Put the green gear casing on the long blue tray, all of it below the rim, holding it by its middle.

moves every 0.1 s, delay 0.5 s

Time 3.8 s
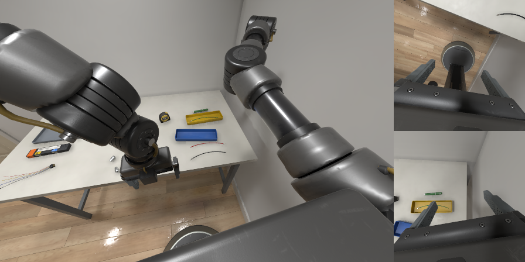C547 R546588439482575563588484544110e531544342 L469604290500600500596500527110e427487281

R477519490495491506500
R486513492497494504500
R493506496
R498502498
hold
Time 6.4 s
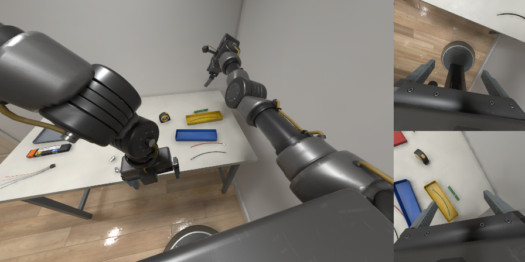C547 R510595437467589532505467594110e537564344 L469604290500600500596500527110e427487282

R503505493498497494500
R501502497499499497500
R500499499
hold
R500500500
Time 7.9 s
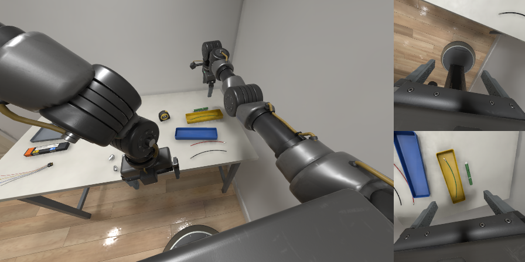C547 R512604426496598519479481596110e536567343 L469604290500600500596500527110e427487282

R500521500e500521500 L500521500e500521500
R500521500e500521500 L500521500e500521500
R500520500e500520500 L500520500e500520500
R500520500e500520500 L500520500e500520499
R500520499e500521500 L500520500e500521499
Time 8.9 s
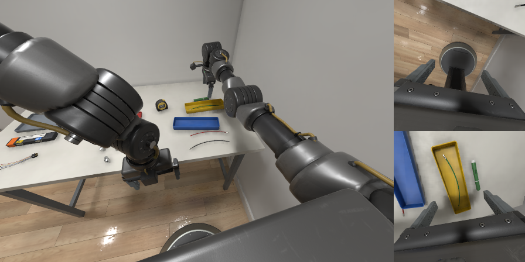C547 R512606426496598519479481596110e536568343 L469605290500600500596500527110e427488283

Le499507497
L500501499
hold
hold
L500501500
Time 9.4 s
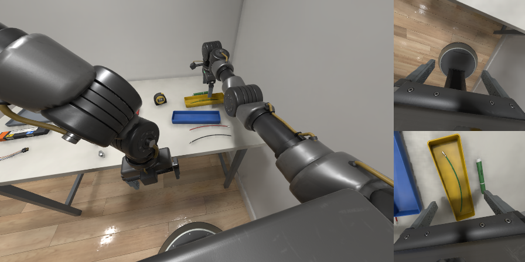C547 R512604426496598518479481596110e536567343 L469604290500600500596500527110e427487281

R500501500500500500460
R499504499500500500460
R497509498500499500460
R496512499500499500460
R497513499500499500460
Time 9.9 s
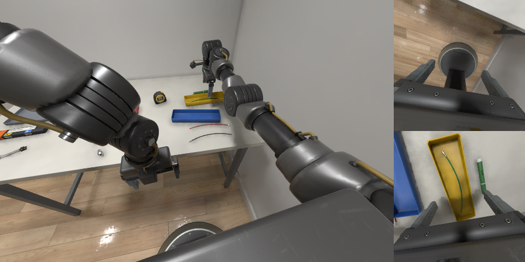C547 R512604426496598519479481596110e536567343 L469603290500600500596500527110e427487281

R498512499500499500461
R498512499
R499508500
hold
hold
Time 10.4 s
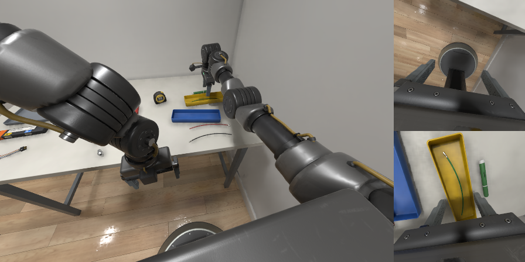C547 R510609426496598519478481596046e535570343 L469603290500600500596500527110e427487281

R500500499500500500494
hold
hold
R500508500
R500518500
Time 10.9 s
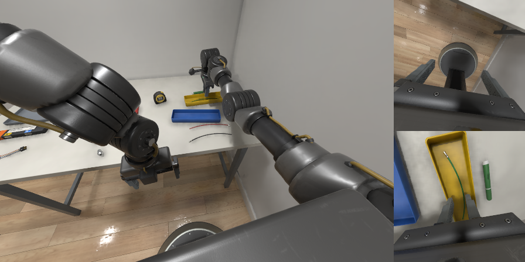C547 R510612426496598519477481595023e535572343 L469603290500600500596500527110e427487281

R500522500
R500519500
R501512495499500500500
R502505490
R503500487498500500500
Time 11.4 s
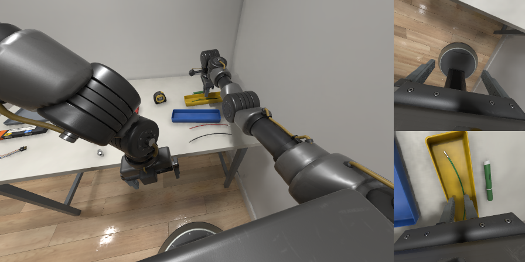C547 R510615426496598519477481596022e535574342 L469603290500600500596500527110e427487281

R503501485
R503500486498500499500
R503501486498500499500
R502500491
R501501496499500500500
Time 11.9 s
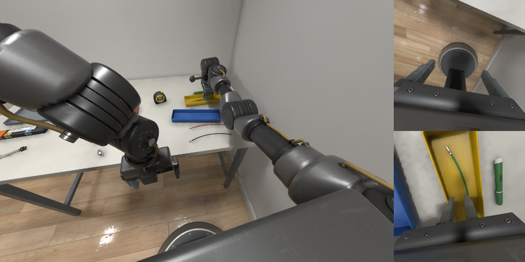C547 R511621422496598517477482596022e536582340 L469603290500600500596500527110e427487281

hold
R500500500
hold
R500500505
R499500511
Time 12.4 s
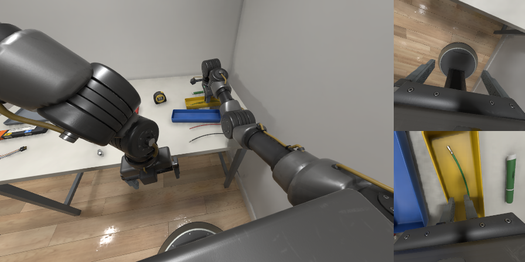C547 R512621417497599515477485596022e536589338 L469603290500600500596500527110e427487281

R498500514500501500500
R497500513
R498499509
hold
hold
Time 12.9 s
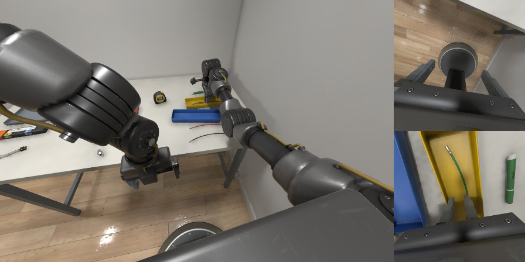C547 R512621419497599514477485596022e536585339 L469603290500600500596500527110e427487281

hold
R500501500
R500503500
R500505500
R500505500
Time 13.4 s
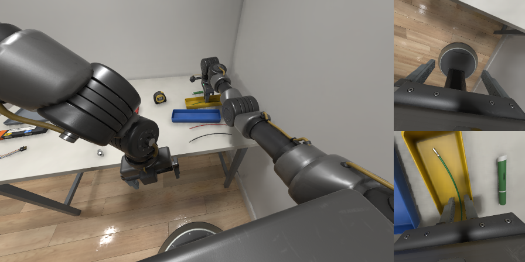C547 R511621423497599514478485596022e536577342 L469603290500600500596500527110e427487281

R500505500
R500505500
R500505499
R500500500
R500500500
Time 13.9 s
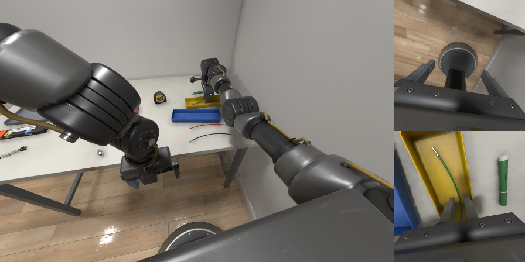C547 R511623423497599514478485596022e536578341 L469603290500600500596500527110e427487281

hold
hold
hold
hold
R500501500500501500488
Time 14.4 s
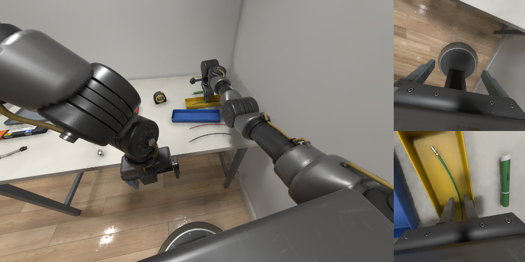C547 R511623423497599514478485596022e536578341 L469603290500600500596500527110e427487281

R500502500500501500478
R500502500500500500500
hold
hold
hold
hold
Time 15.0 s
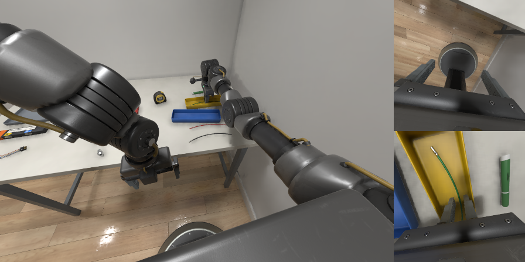C547 R511624423497599514479485597006e536578342 L469603290500600500596500527110e427487281

R500499500 L500498500
R500495500e500495500 L500494500e500494500
R500488500e500488500 L500487500e500487501
R500480500e500481500 L500481500e500481501
R500475499e500478500 L500476499e499477498
R500472499e500477500 L500473500e498475496
R500475500e500478500 L500475500e499477498
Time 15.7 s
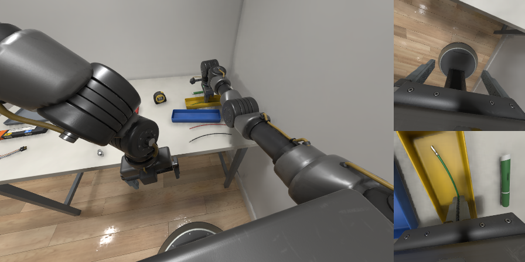C547 R511624423497599514479485597003e536578341 L469603289500600500596500527110e427486281

R500478500e500478500 L500478500e500479500
R500479500e500479500 L500480500e500479501
R500479500e500479500 L500479500e500479500
R500479500e500479500 L500479499e500479500
R500479500e500479500 L500479500e500479500
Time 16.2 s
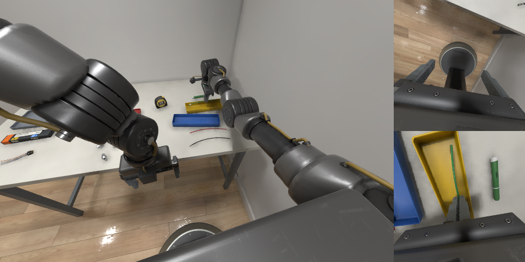C547 R511622423497599514479485597003e536577341 L469602290500600500596500527110e426485280

R500480500e500480500 L500480500e501480501
R500480499e500480500 L500480500e500480501
R500479500e500479500 L500479500e500479500
R500480500e500479500 L500480500e500480500
R500481499e500481500 L500481499e501481501
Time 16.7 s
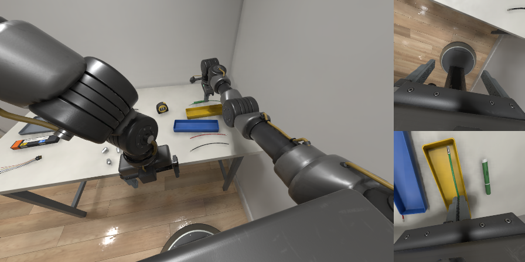C547 R511622423497599514479485597003e536576341 L469602290500600500596500527110e426484280

R500484500e501482499 L500485499e503483504
R500491500e500487500 L500491500e503489504
hold
hold
hold
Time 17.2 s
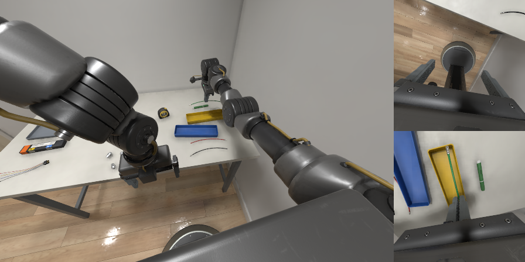C547 R511622423497599514479485597003e536577341 L469602290500600500596500527110e426485280

hold
hold
hold
R495504489500502500500
R490510476499504500500
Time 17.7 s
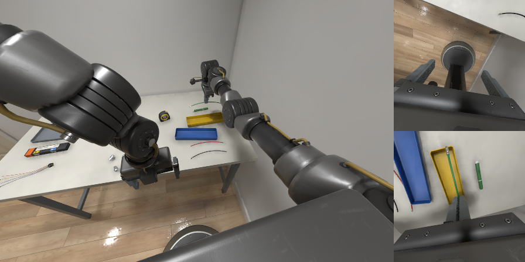C547 R511624423497599514479485597003e536578341 L469603290500600500596500527110e427487281

R485516464498506500500
R483518458497507500500
R482521456497507500500
R482522457497508500500
R483521460497507499500
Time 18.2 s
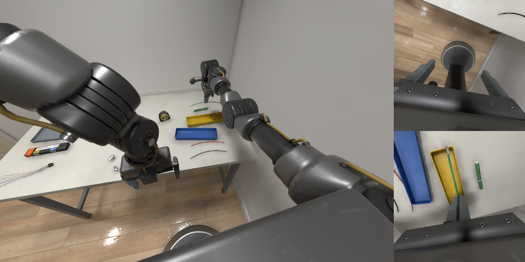C547 R510625420497599514480485597003e535587338 L469603290500600500596500527110e427487281

R485521464497507499500
R488518472498505500500
R491513480499504500500
R496507489499502500500
hold
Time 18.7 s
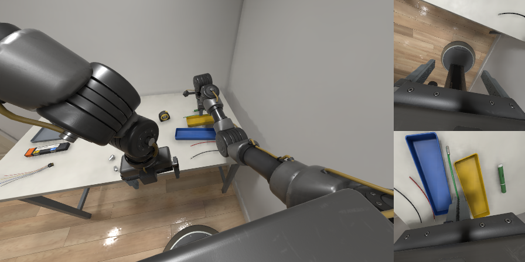C547 R501635399499599511493489599003e531610325 L469603290500600500596500527110e427487281

hold
R500500500
hold
hold
R500509500
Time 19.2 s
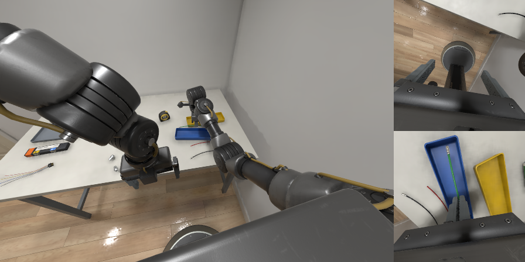C547 R497642388500600509500491600003e530616319 L469603290500600500596500527110e427487281

R500519500
R500526500
R500527500
R500525500
R500522500
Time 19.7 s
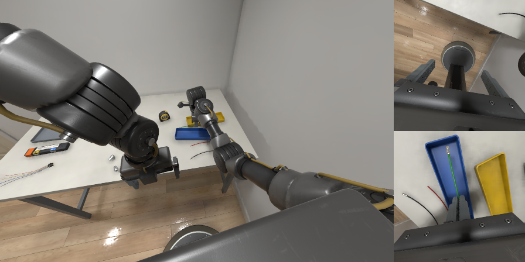C547 R497642388500600509500491600003e530617319 L469603290500600500596500527110e427487281

R500517500
R500512500
R500506500
hold
hold
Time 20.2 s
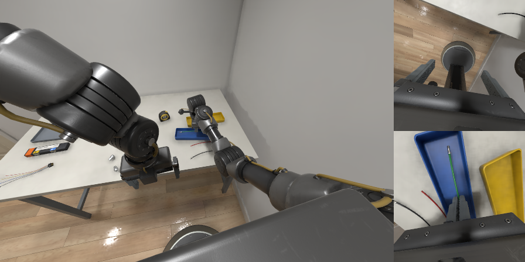C547 R497656388500600509500491600003e531620316 L469603290500600500596500527110e427487281

hold
R500500500500500500513
hold
hold
hold
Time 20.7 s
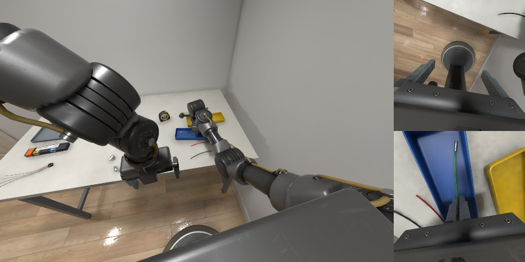C547 R497660388500600509500491600003e532621315 L469603290500600500596500527110e427487281

R500494500
R500483499
R500470500502500501533
R499458501506500503500
R499453502509500504500
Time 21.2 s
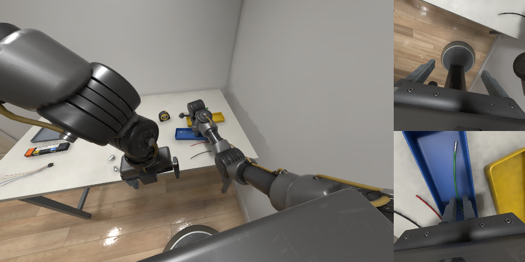C547 R497660388500600509500491600016e532621315 L469603290500600500596500527110e427487281

R499455502510500504500
R499461503509500504500
R499470502507500504500
R500481501505500502500
R500492501
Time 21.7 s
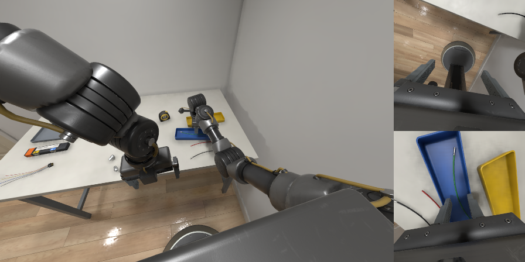C547 R496643388496599516500484599049e531620316 L469603290500600500596500527110e427487281

hold
hold
hold
hold
hold
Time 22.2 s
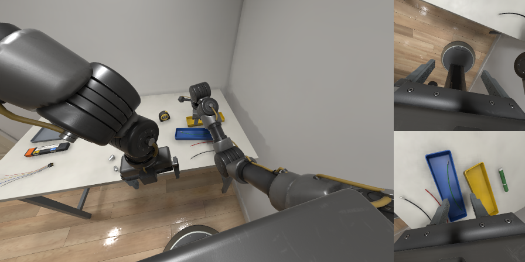C547 R496630389491596528501472596049e531620316 L469603290500600500596500527110e427487281

hold
hold
hold
hold
hold
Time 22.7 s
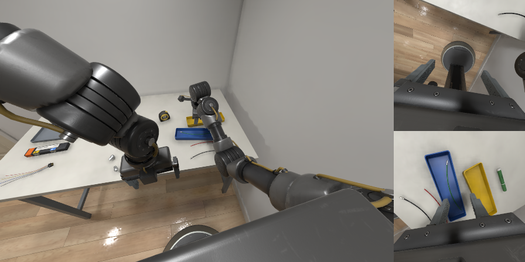C547 R496630389491596528501472596049e531620317 L469603290500600500596500527110e427487281

hold
hold
hold
hold
